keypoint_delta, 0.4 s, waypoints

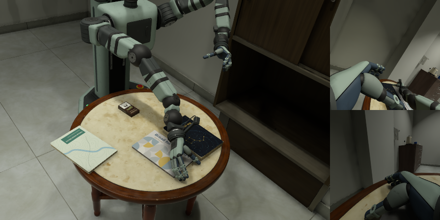R 168 777 692, 64 55 -54, -53 -19 -83, 81, tips 14 -10 103, 18 89 104, 3 90 105, -11 91 102. L 264 583 1114, -69 13 -71, -71 7 70, 81, tips 13 10 103, 18 -89 104, 3 -89 105, -11 -90 102. Camera 1340, 6 61 79, 100 -10 0

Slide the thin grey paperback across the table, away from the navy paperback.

R482499515495507507499508505t497499500i500500500r501499500 L500500500500501500500500500
